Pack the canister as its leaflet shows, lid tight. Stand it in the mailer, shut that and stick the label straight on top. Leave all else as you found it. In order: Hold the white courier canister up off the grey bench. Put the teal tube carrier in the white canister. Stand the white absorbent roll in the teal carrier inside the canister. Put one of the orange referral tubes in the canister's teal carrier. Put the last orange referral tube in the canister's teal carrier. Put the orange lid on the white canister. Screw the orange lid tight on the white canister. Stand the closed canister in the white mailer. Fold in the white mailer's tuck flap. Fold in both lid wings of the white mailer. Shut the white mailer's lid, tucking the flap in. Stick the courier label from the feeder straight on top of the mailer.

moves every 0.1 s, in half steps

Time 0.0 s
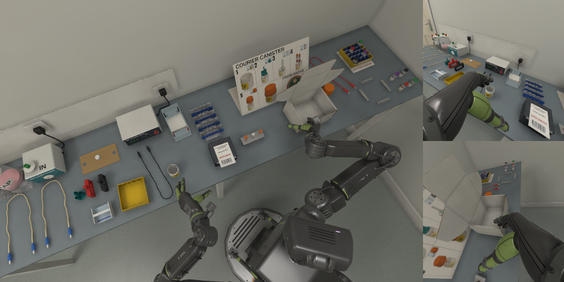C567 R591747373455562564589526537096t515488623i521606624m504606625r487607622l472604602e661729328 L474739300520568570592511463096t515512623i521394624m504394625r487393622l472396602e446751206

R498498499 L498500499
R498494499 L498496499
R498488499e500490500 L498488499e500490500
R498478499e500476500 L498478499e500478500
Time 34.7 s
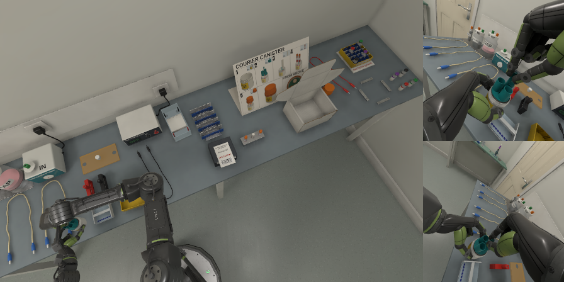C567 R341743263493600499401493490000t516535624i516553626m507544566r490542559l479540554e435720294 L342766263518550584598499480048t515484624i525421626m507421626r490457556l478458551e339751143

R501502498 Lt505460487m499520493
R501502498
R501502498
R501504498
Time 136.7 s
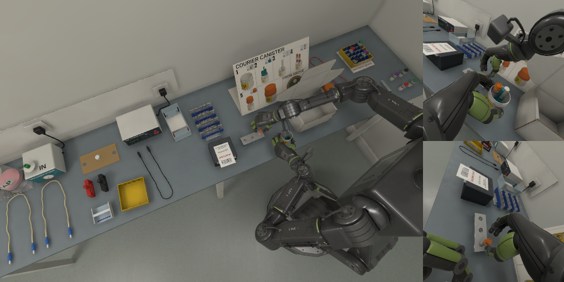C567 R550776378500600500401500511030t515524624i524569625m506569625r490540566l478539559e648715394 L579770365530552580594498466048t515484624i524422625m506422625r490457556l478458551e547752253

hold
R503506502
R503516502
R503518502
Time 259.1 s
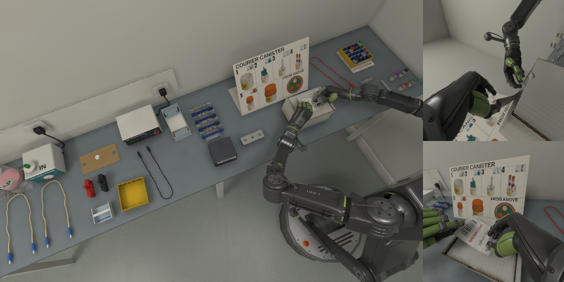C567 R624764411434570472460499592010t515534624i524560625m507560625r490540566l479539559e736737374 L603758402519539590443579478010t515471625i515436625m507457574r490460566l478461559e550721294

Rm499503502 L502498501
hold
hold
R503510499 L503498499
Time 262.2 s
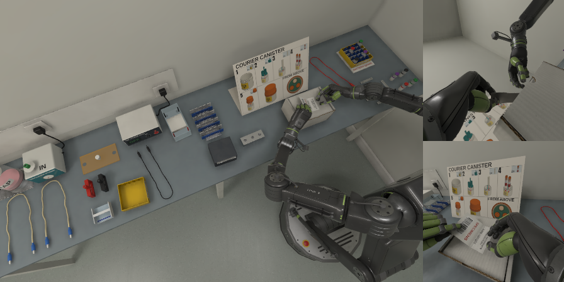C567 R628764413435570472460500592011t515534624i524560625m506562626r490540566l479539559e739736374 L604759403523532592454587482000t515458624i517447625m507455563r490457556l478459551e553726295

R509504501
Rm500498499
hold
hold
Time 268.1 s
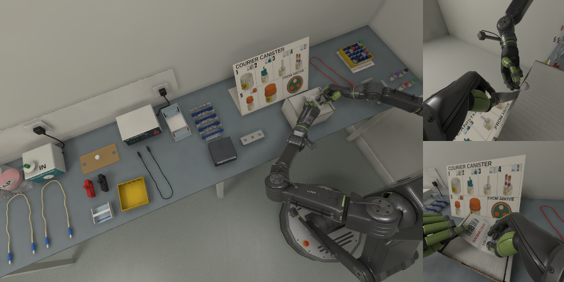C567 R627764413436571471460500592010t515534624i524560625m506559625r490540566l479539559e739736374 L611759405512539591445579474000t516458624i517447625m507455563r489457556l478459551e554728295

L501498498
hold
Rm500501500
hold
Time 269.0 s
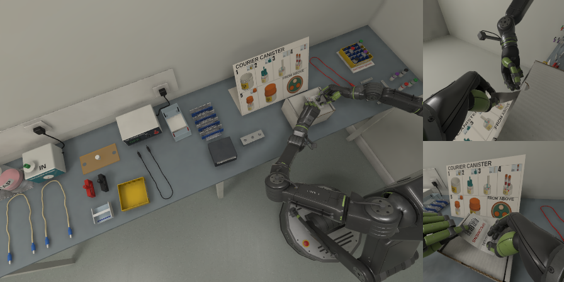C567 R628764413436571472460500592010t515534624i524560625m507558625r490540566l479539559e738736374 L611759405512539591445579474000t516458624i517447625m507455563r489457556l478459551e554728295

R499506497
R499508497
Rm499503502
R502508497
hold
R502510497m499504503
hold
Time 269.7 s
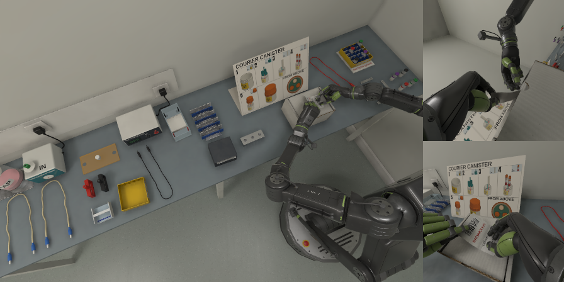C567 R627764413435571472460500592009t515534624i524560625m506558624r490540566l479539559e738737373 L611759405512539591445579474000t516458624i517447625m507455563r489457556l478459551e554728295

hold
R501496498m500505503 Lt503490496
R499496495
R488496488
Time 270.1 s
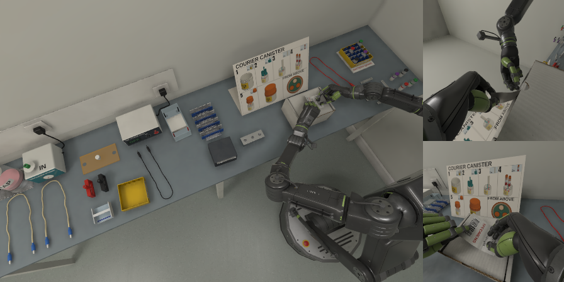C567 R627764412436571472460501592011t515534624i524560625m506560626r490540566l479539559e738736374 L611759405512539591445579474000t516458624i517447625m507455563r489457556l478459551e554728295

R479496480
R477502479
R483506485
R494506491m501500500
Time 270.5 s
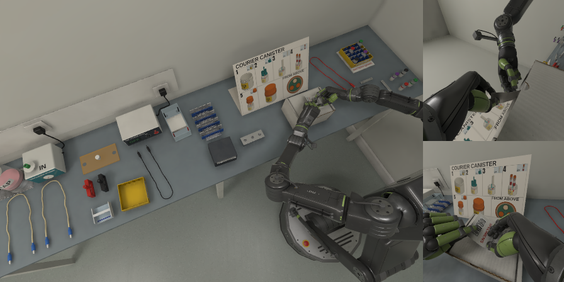C567 R623764409436571472460500592011t515534624i524560625m506561626r490540566l479539559e735738373 L611759405512539591445579474000t516458624i517447625m507455563r489457556l478459551e554728295

hold
hold
Rm499500500
Rm499499500
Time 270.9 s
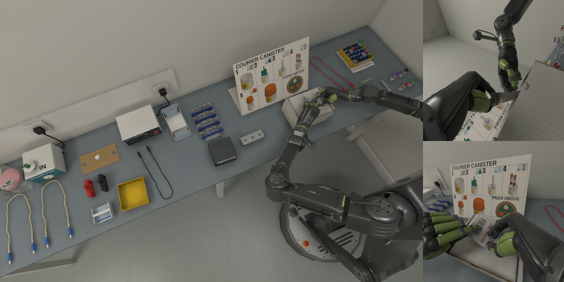C567 R623764409436571472460500592011t515534624i524560625m507561626r490540566l479539559e735738373 L611759405512539591445579474000t516458624i517447625m507455563r489457556l478459551e554728295

R500508496
R502512497
R502514497m500499500
hold
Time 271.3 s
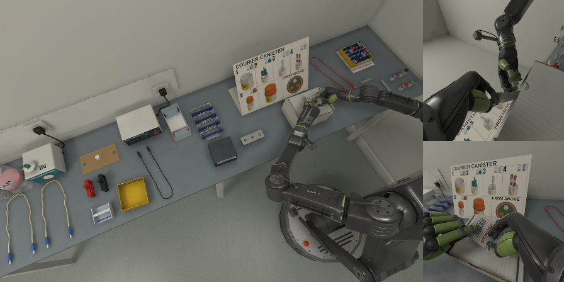C567 R623764409435571472460499592010t515534624i524560625m507560625r490540566l479539559e735738373 L611759405512539591445579474000t516458624i517447625m507455563r489457556l478459551e554728295

R503514495m499499500
R503514495
hold
R503514495498500496500
Rm499499501
hold
Rm499498501
hold
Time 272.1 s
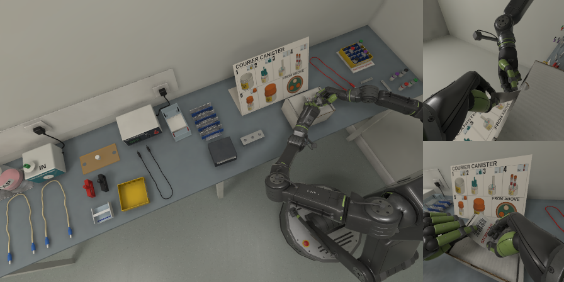C567 R623764409435571472460499592010t515534624i524560625m506560625r490540566l479539559e735738373 L611759405512539591445579474000t516458624i517447625m507455563r489457556l478459551e554728295

Lt502492498i501508497
L501496498t500497499i500503499
L501494498t500501500i500499500
L501492498t500503500i500497500
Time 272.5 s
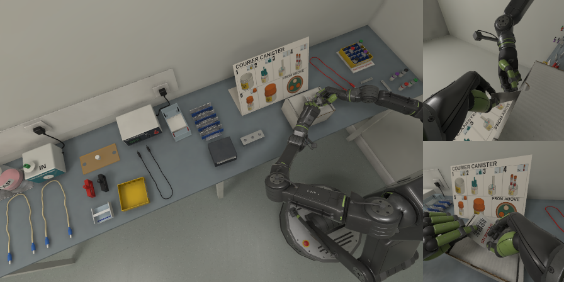C567 R623764410435571472460499592010t515534624i524560625m506560625r490540566l479539559e735738373 L611758405512539591445579474000t516459624i517446625m507455563r489457556l478459551e554728295

Lt500505500i500495500
L499492497t499512499i498490500m500501505r500502504l500500503
L499492497t499512499m500501504r500501503l500501503
L498494496500500504500t498510499m500501507r500502506l501502506
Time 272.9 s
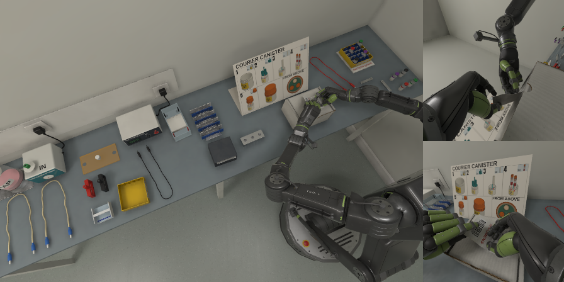C567 R622764409435571472460499592010t515534624i524560625m506559625r490540566l479539559e735738373 L611757405512539591445579474010t517472624i516437625m507456567r490458559l478459554e554727295

L493496496498500508500t497506499m500499504r500501504
L491496495497500510500m499499504r500500504l500500503
Rm500500501 L490494494497500510500t497500500m500500502r500500502l500500502
Rm500501501 L494496494497500510500t500496501m500500502r500500502
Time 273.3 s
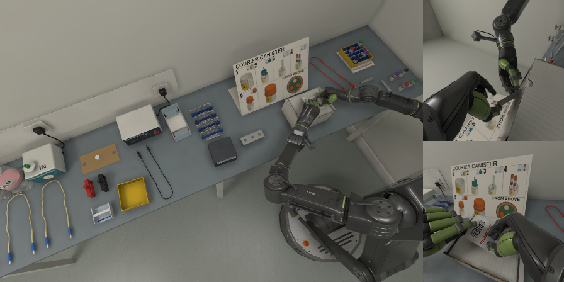C567 R622764409435571472460499592010t515534624i524560625m506558625r490540566l479539559e735738373 L609757404509542590439574472015t514476624i515436625m506456571r490459564l478461558e552725294

L495498497498500508500t501495501m500500502r500500502
Rm499501501 Ll501500501
Lr500501501
Rm499501501 Lm500501501
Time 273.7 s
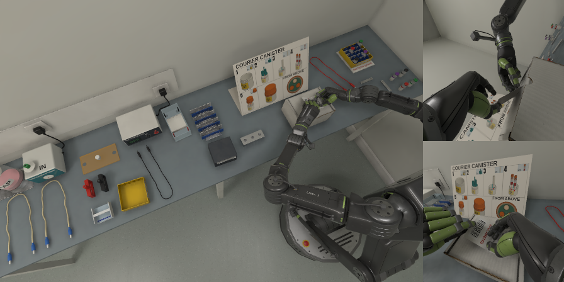C567 R622764409435571472460500592010t515534624i524560625m506559625r490540566l479539559e735738373 L609757404508543590438573471010t515471624i515436625m506456573r490460566l479461559e552724293

hold
Lm500501501
Rm499502501
hold
Rm499502502 L502498501
hold
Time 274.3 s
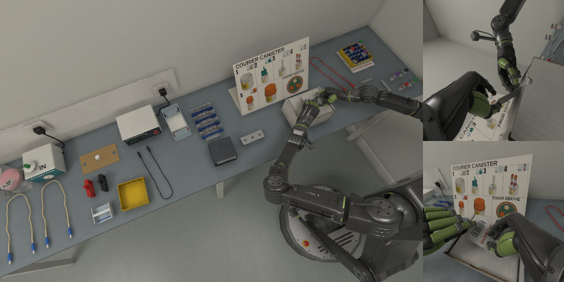C567 R622764409435571472460500592010t515534624i524560625m506559625r490540566l479539559e735738373 L609757404508543590438573471010t515471624i515436625m506457574r490460566l479461559e552725293

hold
hold
Rm500502502 L495500497
L483500494
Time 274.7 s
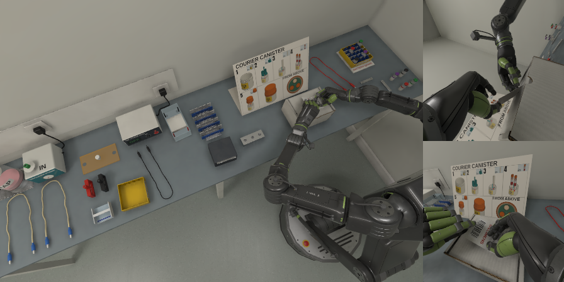C567 R622764409435571472460500592010t515534624i524560625m506559625r490540566l479539559e735738373 L608757404508543590438573471010t515471624i515436625m506457574r490460566l479461559e552724293

Rm500503502 L468500490
L457502486
L448504485
L448508485
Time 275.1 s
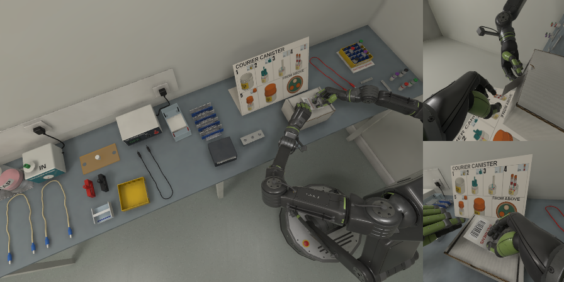C567 R622764409435571472460500592010t515534624i524560625m507559625r490540566l479539559e735738373 L598758401508543590437573471010t515471624i515436625m506457574r490460566l479461559e549721290

L456516487
Rm499503502 L468528490
L484538495
L500542500
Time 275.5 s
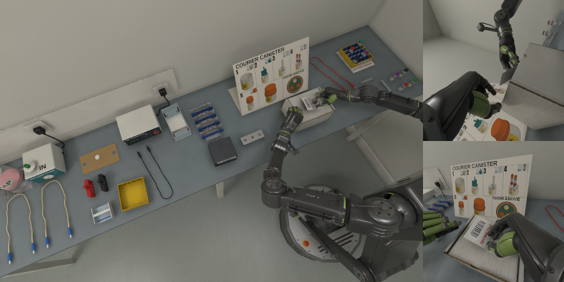C567 R622764409435571472460500592010t515534624i524560625m506559625r490540566l479539559e735738373 L592765399509543590437573472010t515471624i515436625m506457574r490460566l479461559e549720289

Rm499504502 L510534503
L512522503
L512510503
L510502503
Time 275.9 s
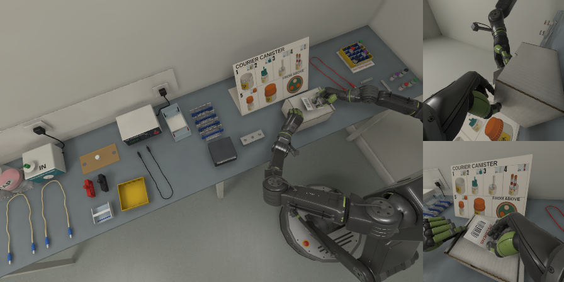C567 R622764409435571472460500592010t515534624i524560625m506559625r490540566l479539559e735738373 L594770400509543590437573472010t515471624i515436625m506457574r490460566l479461559e551724291

hold
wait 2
R505512499
R505508499m500504503
R499506497
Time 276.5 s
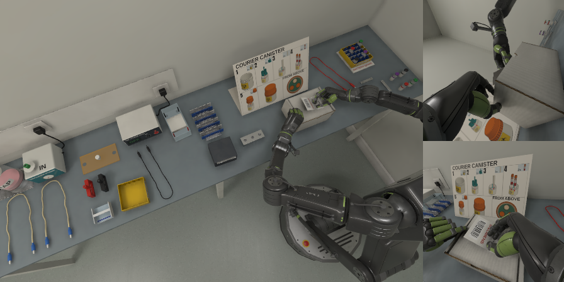C567 R622764409436571472460500592010t515534624i524560625m506559625r490540566l479539559e735738373 L594770400509543590437573471010t515471624i515436625m506457574r490460566l479461559e551724292

R493506496
R486506492
R481506489
R479504488m500506502
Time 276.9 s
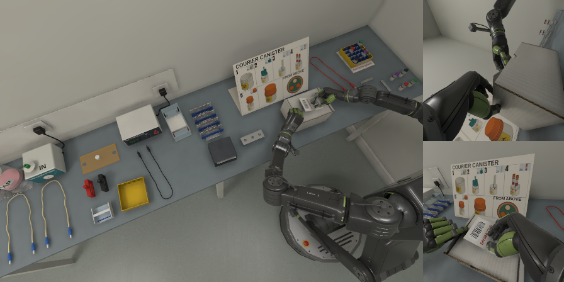C567 R620764409436572472460500592009t515534624i524560625m506557625r490540566l479539559e732739373 L594770400508543590437572471012t513474625i515436625m506457574r490460566l479461559e551724291

R478504487 Lt502497500
R478504487m501507503
R478502487m501508504 Lt506494499
R483504490 Lt506494499
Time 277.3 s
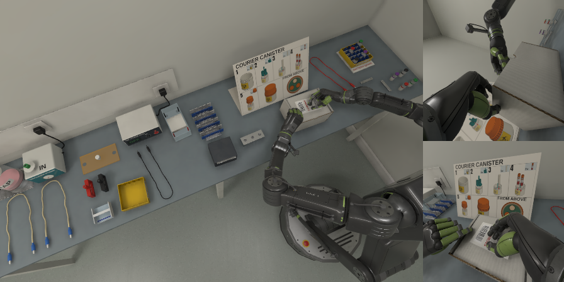C567 R615764407436571471460501592010t515534624i524560625m506560625r490540566l479539559e729740373 L593770400508543590437572471012t512474625i515436625m506457574r490460566l479461559e551724291

R485504491m501506503 Lt507493499
R484504492
R484504492 Lt507493499
R485504491 Lt506493499
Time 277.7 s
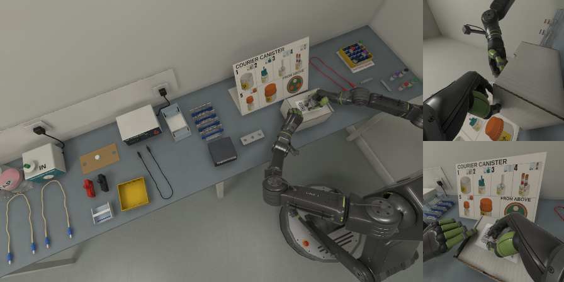C567 R612764405436571471460501592011t515534624i524560625m507561626r490540566l479539559e725740373 L593770400508543590437572471010t515472625i515436625m506457574r490460566l479461559e551724291

R485504491m500504502
R484504492
R480504490m499503502 Lt504494498
R482504491
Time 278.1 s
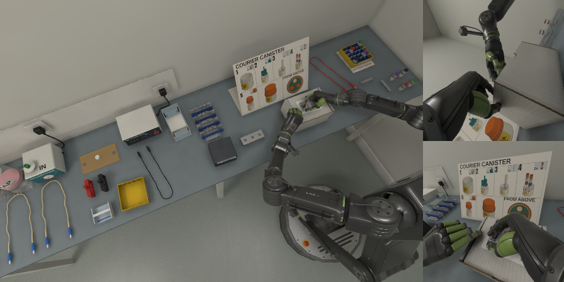C567 R608764404436571471460501592011t515534624i524560625m506560626r490540566l479539559e722741373 L593770400508543590437572471009t516470624i515436625m506457574r490460566l479461559e551724291

R485504491 L507498500
R489504491 Lt503495499
Rm500503501
hold
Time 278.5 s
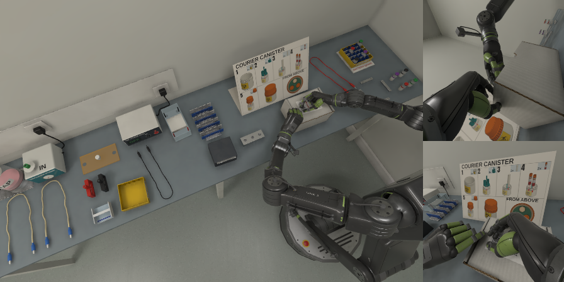C567 R606764403436571471460501592010t515534624i524560625m506560626r490540566l479539559e719741373 L593770400508543590437572471009t516470624i515436625m506457574r490460566l479461559e551724291

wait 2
Rm500502501 Lt502496499
Lt502496500
R503506499
hold
R505506499 Lt502496499
hold
Rm500502502
Rm500501502 Lt501497499
hold
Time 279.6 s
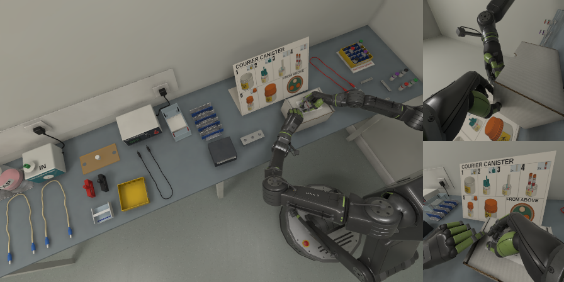C567 R606764403436571471460501592010t515534624i524560625m506560626r490540566l479539559e719741373 L594770400508543590437572471009t515470624i515436625m506457574r490460566l479461559e551724291

R504502498
R505496499
R513492501m500501500
R526492507
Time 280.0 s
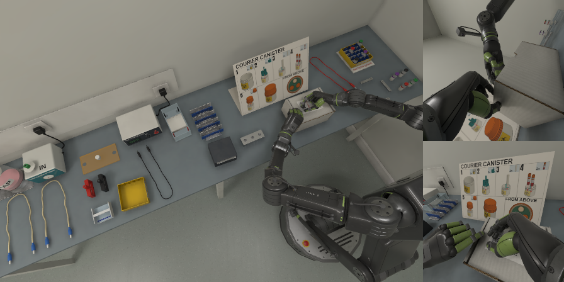C567 R607763403436571471460501592011t515534624i524560625m506561626r490540566l479539559e720741373 L594770400509543590437573471007t516469624i515436625m506457574r490460566l479461559e551724292

R530498509m500499499
R520510505m500499499 Lt500499500
R509512501 Lt499500500
hold
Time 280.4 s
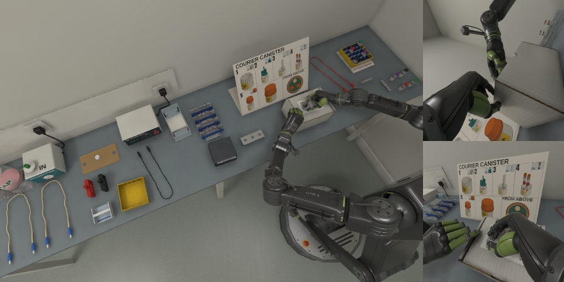C567 R611764405436571471460500592010t515534624i524560625m507560625r490540566l479539559e724741373 L594770400509543590437573472007t516469624i515436625m506457574r490460566l479461559e551724292

Lt500501500
Rm499499500 Lt500502500
hold
R505502499
R505496499
R512492503
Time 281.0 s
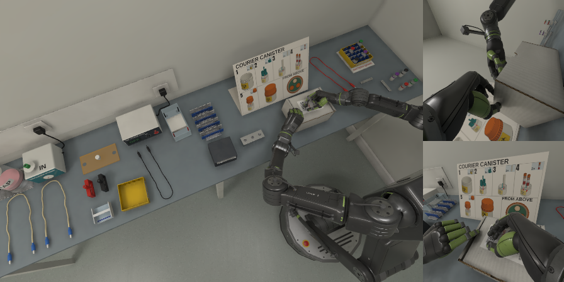C567 R611764405436571471460501592010t515534624i524560625m506559625r490540566l479539559e724741373 L594770400509543590437573471009t515470624i515436625m506457574r490460566l479461559e551724292

R526492507
R531498507
R523510505
R511512502
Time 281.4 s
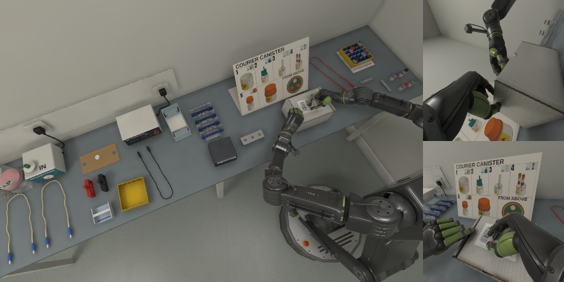C567 R616764406436571471460501592010t515534624i524560625m506559625r490540566l479539559e728741373 L594770400509543590437573471009t515470624i515436625m506457574r490460566l479461559e551724292

R504510500
Rm500501501
hold
hold
R505500499
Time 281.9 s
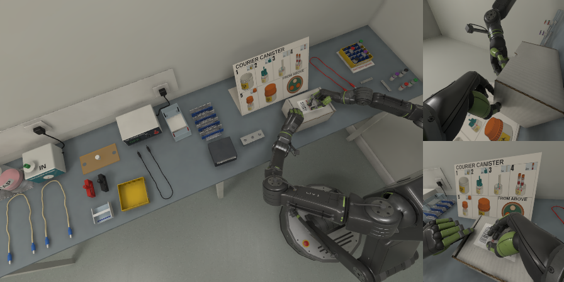C567 R616764406436571471460500592009t515534624i524560625m506558624r490540566l479539559e728741372 L594770400509543590437573471009t515470624i515436625m506457574r490460566l479461559e551724292

R509494501m500503502
R520494505
R529496506
R526504504m500499499
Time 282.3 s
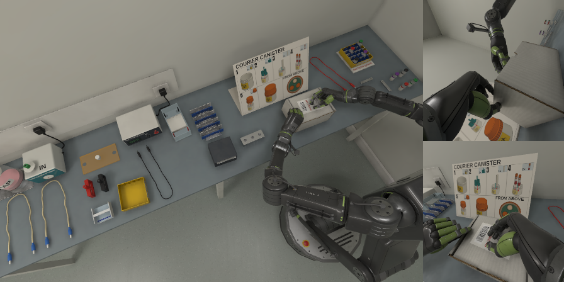C567 R619764408436571471460501592011t515534624i524560625m506561626r490540566l479539559e732740373 L594770401509543590437573471009t515470624i515436625m506457574r490460566l479461559e551724292

R515512502
R508512502
hold
hold
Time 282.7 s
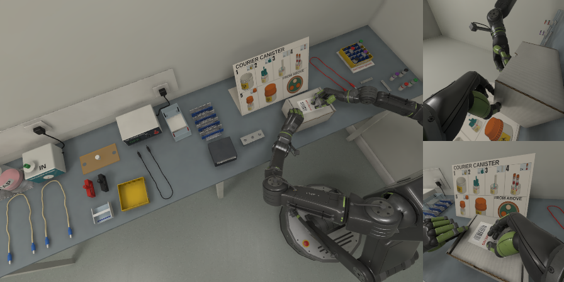C567 R621764408435571471460500591010t515534624i524560625m507559625r490540566l479539559e733740372 L594770400508543590437573471009t515470624i515436625m506457574r490460566l479461559e551724292

hold
R507502500
R511494502 L503498499
R520494505m499500501e516488505
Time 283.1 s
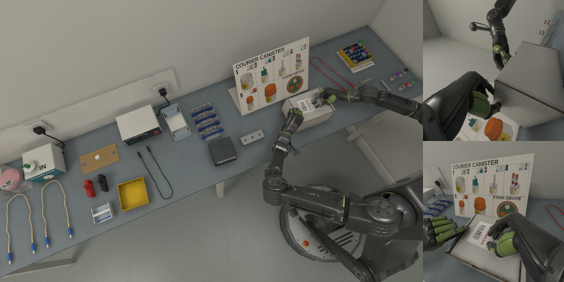C567 R622764409436571471460501592010t515534624i524560625m506559625r490540566l479539559e734740372 L594770401509543590437573471009t515470624i515436625m506457574r490460566l479461559e551724292

R530496509
R526504507
R516512500
hold
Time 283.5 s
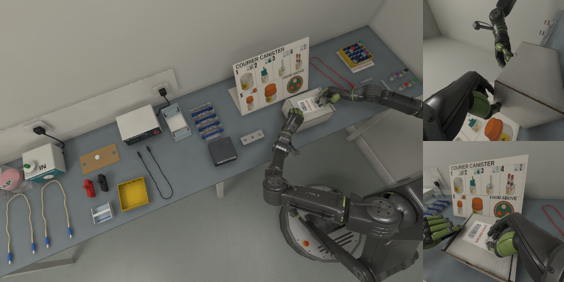C567 R626764410435571472460500592010t515534624i524560625m506559625r490540566l479539559e738738372 L594770400509543590437573472009t515470624i515436625m506457574r490460566l479461559e551724292

R504512500
hold
Rm500501500
R505510499t500494500i500506500m500508500 Lt500507500i500493500
R508502498t500485500i500515500m500519500 L497494498t500510500i500490500
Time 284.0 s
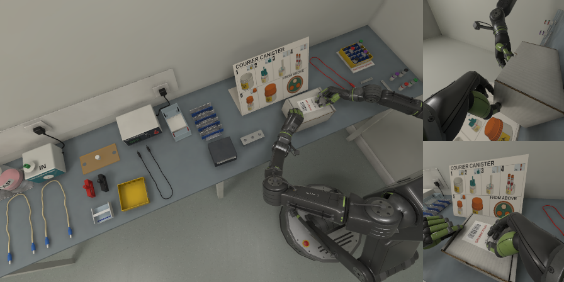C567 R626764410436571471460500591012t515533624i524561625m507559624r490540566l479539559e738738372 L594770400509543590437573471011t515472624i515434625m506457574r490460566l479461559e551724292

R512492500m499522501 L490488494
R525470501m499520501 L483474485
R542450500m499510500 L478460475
R569434502m500497500 L475444457
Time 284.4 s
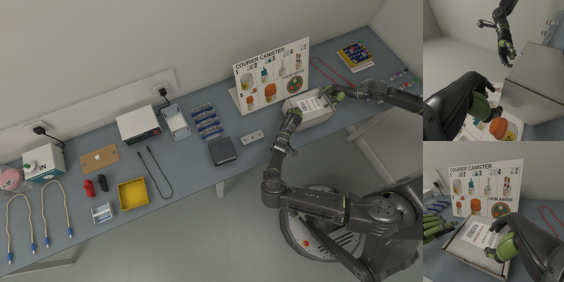C567 R632759410436572472460501592044t515520624i524574625m506583625r490540566l479539559e743736373 L590765398508543590437573471024t515480624i515426625m506457574r490460566l479461559e548720287

R588428502m501492501 L476434439
R591430504499500502500 L481428420
R584438504 L481430411
R563452503 L483436412
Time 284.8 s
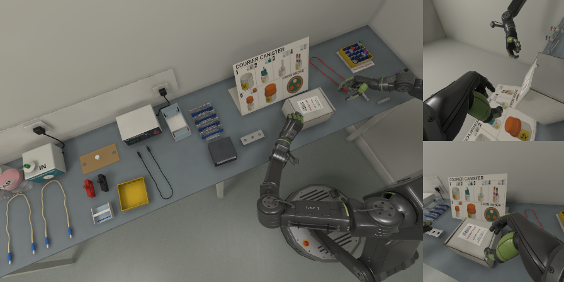C567 R650744411436571472460500592040t515519624i524574625m507575626r490540566l479539559e759726370 L585751381508543590437572471024t515480624i515426625m506457574r490460566l479461559e542710269

R539468501 L484444422
R519484500 L488458443
L492474463
L499488483
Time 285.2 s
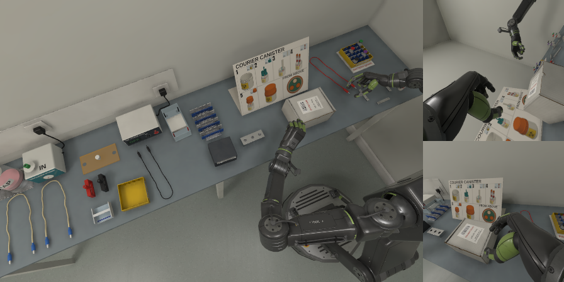C567 R656740411436571472460500592040t515519624i524574625m507575626r490540566l479539559e763723369 L582741368508543590437572471024t515480624i515426625m506457574r490460566l479461559e542703254

L500496496
hold
hold
hold
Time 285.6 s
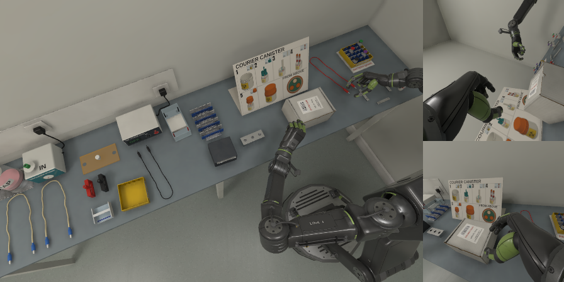C567 R656740412436571471460501592040t515519624i524574625m507575626r490540566l479539559e763723369 L582741368508543590437573471024t515480624i515426625m506457574r490460566l479461559e542702254

hold
hold
L501498498
hold
